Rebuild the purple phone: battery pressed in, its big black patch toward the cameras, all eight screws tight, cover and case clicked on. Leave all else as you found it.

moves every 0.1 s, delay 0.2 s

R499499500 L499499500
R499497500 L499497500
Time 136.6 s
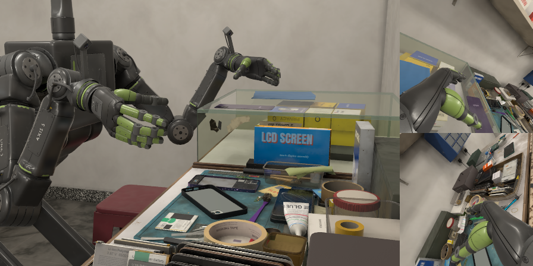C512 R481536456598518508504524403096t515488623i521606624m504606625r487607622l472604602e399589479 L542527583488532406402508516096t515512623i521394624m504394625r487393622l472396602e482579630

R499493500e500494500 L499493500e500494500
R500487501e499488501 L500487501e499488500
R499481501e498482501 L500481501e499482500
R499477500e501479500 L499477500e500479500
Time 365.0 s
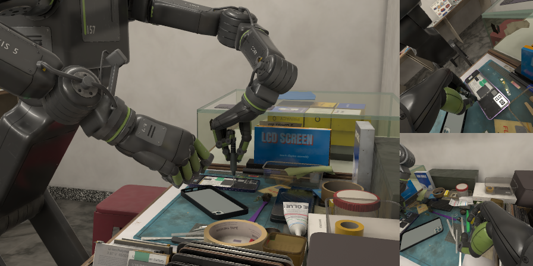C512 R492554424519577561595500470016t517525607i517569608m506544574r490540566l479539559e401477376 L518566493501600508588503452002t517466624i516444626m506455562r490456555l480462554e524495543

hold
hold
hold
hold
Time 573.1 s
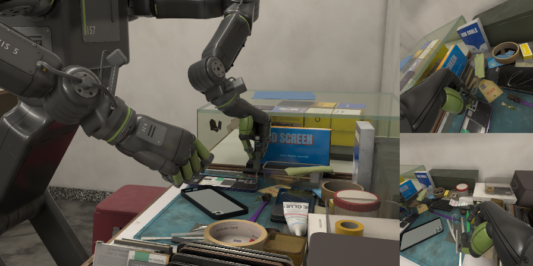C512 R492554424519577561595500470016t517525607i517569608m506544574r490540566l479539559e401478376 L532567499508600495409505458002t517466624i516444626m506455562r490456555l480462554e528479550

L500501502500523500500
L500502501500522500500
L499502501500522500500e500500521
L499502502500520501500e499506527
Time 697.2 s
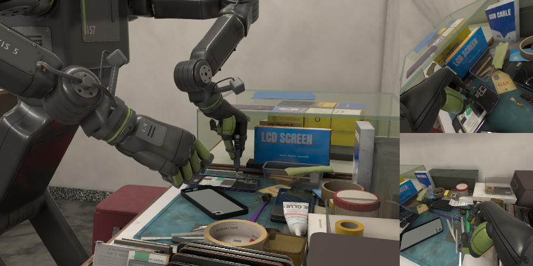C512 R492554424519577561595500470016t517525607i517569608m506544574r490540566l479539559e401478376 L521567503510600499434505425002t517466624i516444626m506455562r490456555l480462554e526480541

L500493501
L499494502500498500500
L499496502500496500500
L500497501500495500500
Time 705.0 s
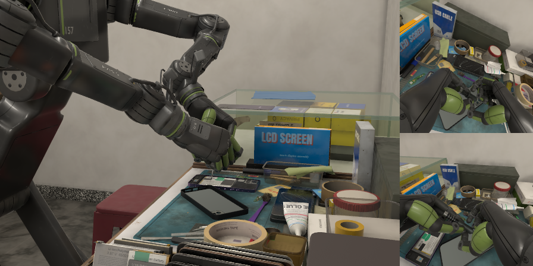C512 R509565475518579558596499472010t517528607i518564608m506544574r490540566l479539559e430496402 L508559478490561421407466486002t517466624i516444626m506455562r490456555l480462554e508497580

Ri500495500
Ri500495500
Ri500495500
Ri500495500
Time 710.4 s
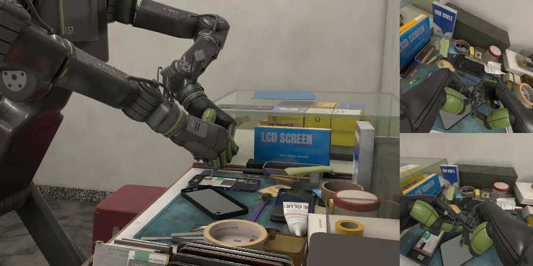C512 R507564474518579558596499472003t517534607i518560608m506544574r490540566l478539559e429495401 L508559478490561421407466486002t517466624i516444626m506455562r490456555l479463555e508497580

Rm500500497l501500498
Rt501504498i501494497m500500497r500500497
Rt501505498m500500498r500500498l500500498
Ri501493497m500500498r500500498
hold
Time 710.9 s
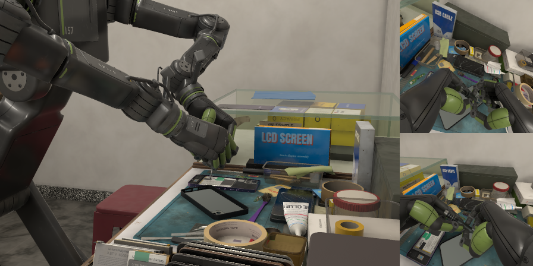C512 R507564474518579558596499472003t517534606i518558608m507544571r490540563l479539557e429495401 L508559478490561421407466486002t517466624i516444626m506455562r490456555l479463555e508497580

Rt501507497i501492496m500500498r500501499l500501499
Ri502491495r500501499
Rt502508497i502490495r500501499
Rt502509496i502490494m500500499r499500499l500500499
hold
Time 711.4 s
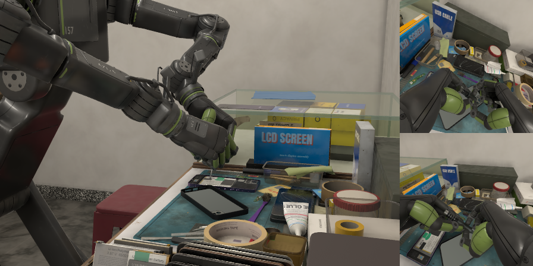C512 R507564474518579558596499472002t517534606i518558608m507544569r490541562l478540556e429495401 L508559478490561421407466486002t517466624i516444626m506455562r490456555l479463555e508497580

Rt501510495i502489493m500500499r500500499
hold
Rt502512494i503488492m500500499r500501499l501500499
hold
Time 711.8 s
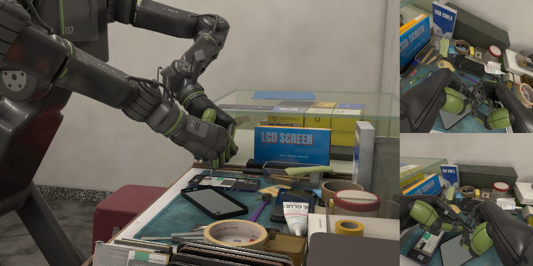C512 R507564474518579558596499472002t517534606i518558608m507544568r490541560l478540555e429495401 L508559478490561421407466486002t517466624i516444626m506455562r490456555l479463555e508497581

Rt502512494i502486491m500500499r500501499
Lt501490497i502510497
Rt502513493i499486491m500500499r500500499l500501499 Lt500499500i500499500
Lt500502500i499498500
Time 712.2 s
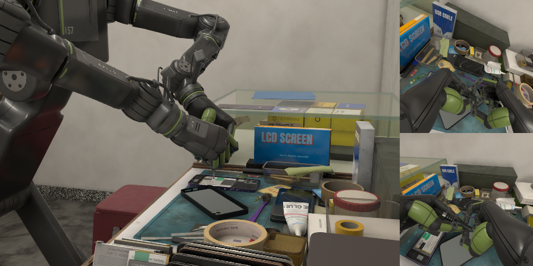C512 R507564474518579558596499472002t517534606i521558608m507544567r490542559l479540554e429495401 L508559478490561421407466486002t517466624i516444626m506455562r490456555l479463555e508497580

Rt503515492i503485490m500500499r500500498 Lt500504500i499497499
Lt500511500i499489499m500500502r500501502l500500501
Rt503516491i503484490m500501499l500500499 Lt499516500i499483499m500502508r500503504
Rt503517490i503483489m500501499 Lt499517500i500488500m500501507r500502504l500499504
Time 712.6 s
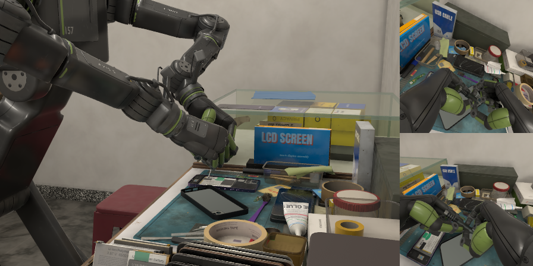C512 R507564474518579559596499472002t517534606i519558608m507544566r490542558l478541553e429495401 L508559478490561421407466486005t517468624i516441626m506455562r490456555l479463555e508497581

Lt499513500i500496500m500501510r500501507
Lm499499508r500501505
Rt503519489i504482488m500500499r499501499l500501499 Lt499504500m499499508r500501505
Lm500499506r500500502l500499501
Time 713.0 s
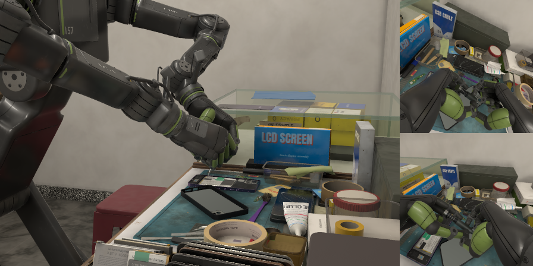C512 R507564474518579559596499472002t517534607i518557608m507545565r490542557l478541552e429495401 L508559478490561421407466486028t515485624i515427625m506457572r490459562l479462558e508497581

Lt499502500r500500502
Lt499501500m500500503
Lt499500500m500499501
L499498502t499499501m500499500
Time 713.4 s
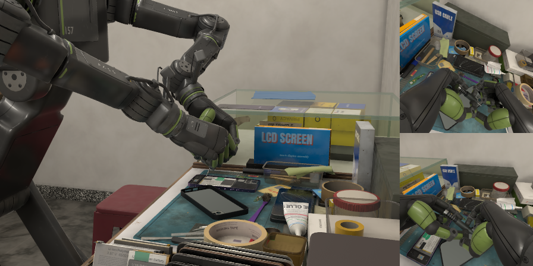C512 R507564474518579558596499472002t517534607i519557608m507545564r489543556l478542551e429495401 L508559478490561421407466486029t515485624i515427625m506456580r490460566l478461560e508497581

L500495506t499499501m500500497
L503490512501499501500t499499501m500501497
L506484518501497503500t500496500m500501497
L506481522501497503500t501495500
L506481523501498503500m500501498
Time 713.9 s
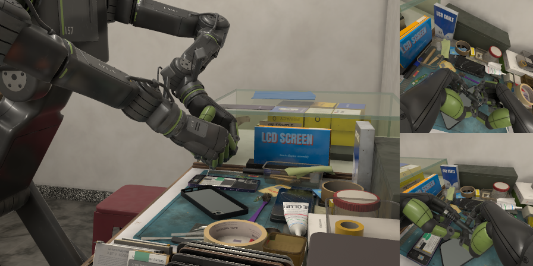C512 R507564475518579559596499472002t518534607i519557608m507545564r489543556l478542551e429495401 L509557480490561421407466485028t514484625i515428625m506456578r490460566l478461560e509495583

L505484520501498503500m500500498
L503488514500498502500t500499500
L502492508500499501500
hold
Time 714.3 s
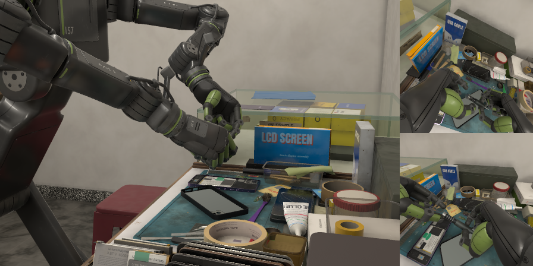C512 R507564475518579558596499472002t518534607i519556608m507545564r489543556l478542551e429495401 L512549489490562422410462481023t515480625i515428625m506457575r490460566l478461560e509488592

hold
hold
R497499496498503502500 L501495503502505495500
R493499490496507504500 L503490505504510489500
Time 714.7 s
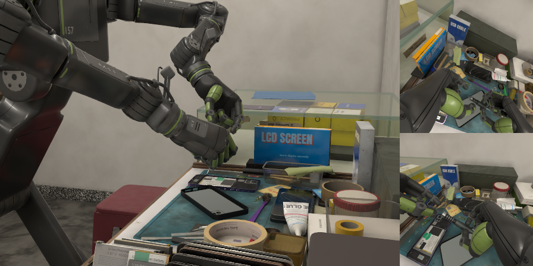C512 R507564475518579558596499472002t518534607i519556608m507545564r489543556l478542551e429495401 L512548491490562422410461480022t515479625i515428625m506456574r490460566l478461560e508487594

R489500481493512507500 L506484507507517481500
R485501474491516510500 L508481508509522476500e500473508
R482501469490519512500e499488497 L507483508509520478500
R481502468489520513500e503488499 L504488506506514485500
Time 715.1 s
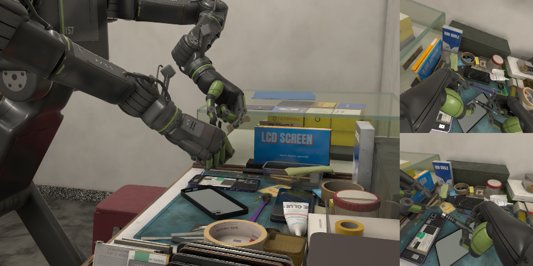C512 R504565468519585550591504459002t518534607i519556608m507545564r489543556l478542551e427492399 L515543493490569429402481496022t515479625i515428625m506456574r490460566l478461560e508479597

R482502466488521513500e504491500 L502493503503507492500
R482502467488520513500e505493501
R481502466488521513500e507494502
R481502467488521514500e509496503
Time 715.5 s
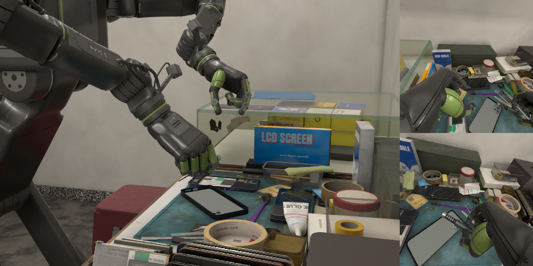C512 R497566455515593533577510436002t518534607i519556608m507545564r489543556l478542551e428489399 L517540495492576436401500513022t515479625i515428625m506456574r490460566l478461560e508475598

R482502467488521514500e510498504
R484502467488520513500e511498505 L499498501
R484503466488520513500e510498504
R484504467489520512500e510500505
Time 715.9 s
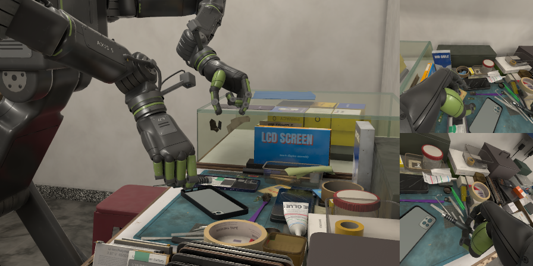C512 R489567440503599513551510415002t518534607i519556608m507545564r489543556l478542551e430487400 L517540495492576436401500513022t515479625i515428625m506456574r490460566l478461560e508475598

R485508470491516510500
R488513474493511508500
R491518479496506504500
R494519485498503501500
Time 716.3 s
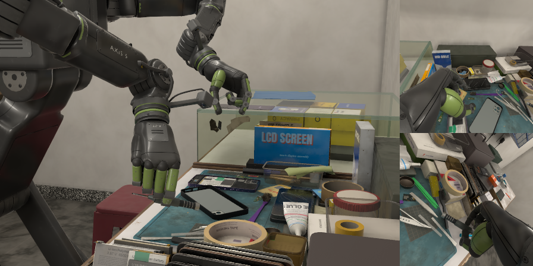C512 R481571424486599499523502403002t518534607i519556608m507545564r489543556l478542551e433488401 L517540495492576436401500513022t515479625i515428625m506456574r490460566l478461560e508474598

R495515490
R497510494
hold
hold
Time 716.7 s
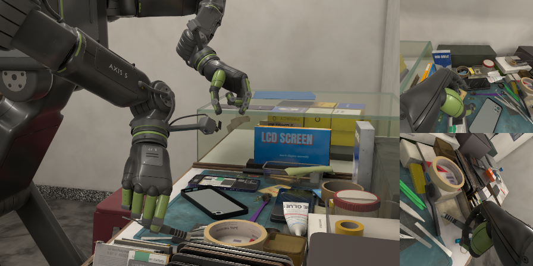C512 R478578418483598497519500402002t518534607i519556608m507545564r489543556l478542551e432491401 L517540495492576436401500513022t515479625i515428625m506456574r490460566l478461560e508475598

R500499501
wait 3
L498499501
Rt502520487m500500499
hold
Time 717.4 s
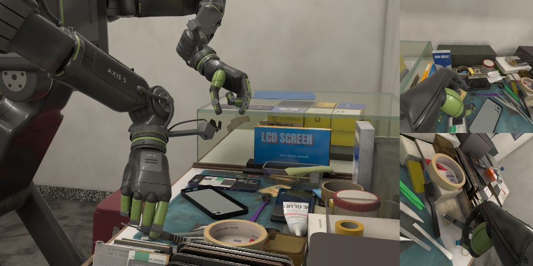C512 R478579417483599497519500402002t518534607i519556608m507545564r489543556l478542551e432491401 L517540495492576436401500513022t515479625i515428625m506456574r490460566l478461560e508475598

hold
R498501501500501500500
R497503502500502500500
R497506502500503500500
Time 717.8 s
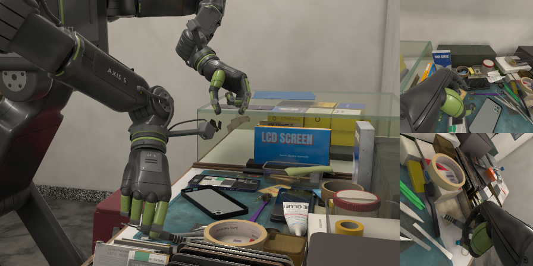C512 R478579417483599497519500402002t517534607i519557608m507545563r489543556l478542551e432491401 L516540495492576436401500513022t515479625i515428625m506456574r490460566l478461560e508475598

R498508502500503500500
R499510502500502500500
R499510502
R499509501
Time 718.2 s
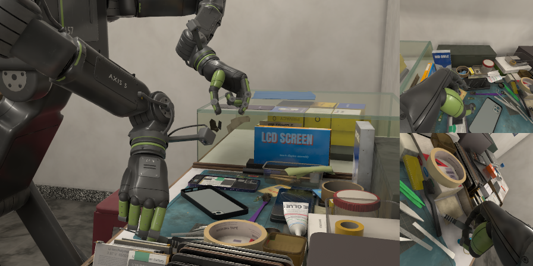C512 R477583417483598498515500401002t517534607i519557608m507545563r489543556l478542551e433494402 L516540495492576436401500513022t515479625i515428625m506456574r490460566l478461560e508475598

R499508500
R499507500e505502503
R499505501
hold
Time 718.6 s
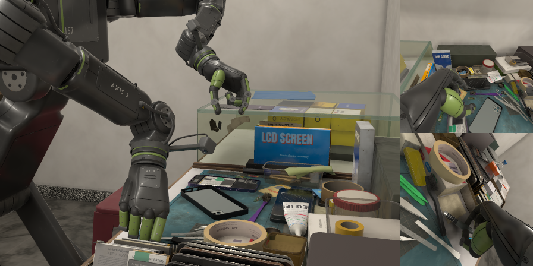C512 R477586417483599498514500401002t517534607i519557608m507545563r489543556l478542551e433496403 L516539495492576436401500513022t515479625i515428625m506456574r490460566l478461560e508475598

L499498500
hold
hold
R500500500
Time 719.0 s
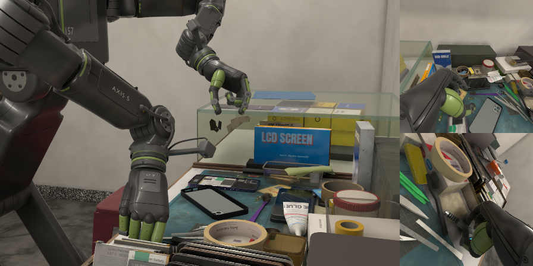C512 R477588418483599498514500401002t517534607i519557608m507545563r489543556l478542551e434496403 L516539495492576436401500513022t515479625i515428625m506456574r490460566l478461560e508475598

R500501500
R499501501
R499501501
hold
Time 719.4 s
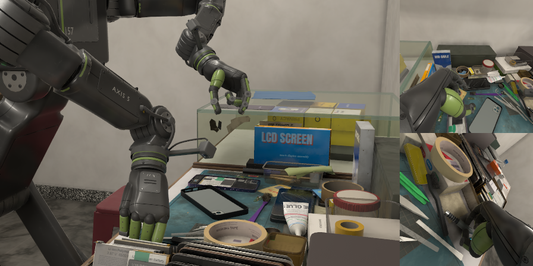C512 R477588417483599498514500401002t517534607i519557608m507545563r489543556l478542551e434496403 L516539495492576436401500513022t515479625i515428625m506456574r490460566l478461560e508474598

hold
Rt502515491i503486491
Rt501505498i501495498
Rt500499500i500501500
Rt500496500i500503500
Rt500494501i499505500
Rt500491500i499510500m500499505r500500502l501498503
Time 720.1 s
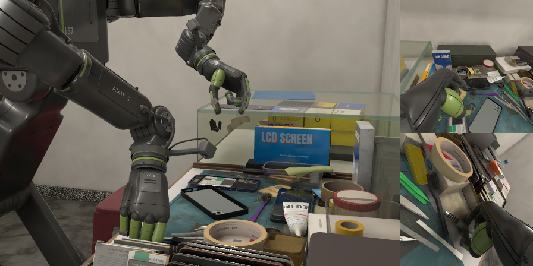C512 R477588417483599498514500401003t517533607i519558608m507545563r489543556l478542551e434496403 L516539495492576436401500513022t515479625i515428625m506456574r490460566l478461560e508475598

Rt500495500m500499506r500498506l500499503 L499499501
Rt501499500i500504500m500500506r500499505l500499504
Rt501502500m500500506r500500502
Ri500499500m499500505r500500502
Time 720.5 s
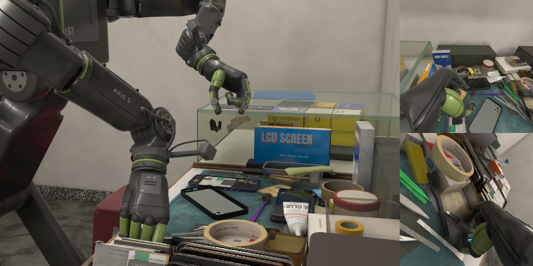C512 R477589417483598498514500401016t517525607i518568608m507544568r490541561l478541555e435496404 L516539495492576436401500513022t515479625i515428625m506456574r490460566l478461560e508475598

Rl500500502
Rm500500502r500500502
Rr500500502
Rl501500501
R499498501
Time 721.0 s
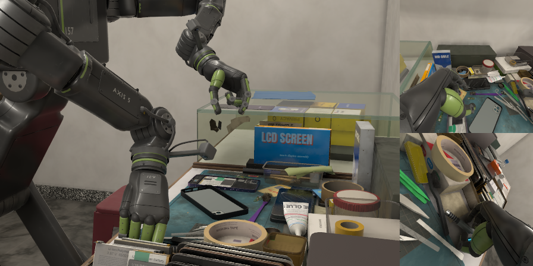C512 R477589417483598498514500401014t518527607i518567608m506544574r490541563l478540557e435496404 L516539495492576436401500513022t515479625i515428625m506456574r490460566l478461560e508475598

R499494501r500499501
R499487501l500499501
R499478501r500499501
R499470501500499499500
R498466501503496496500l501500501
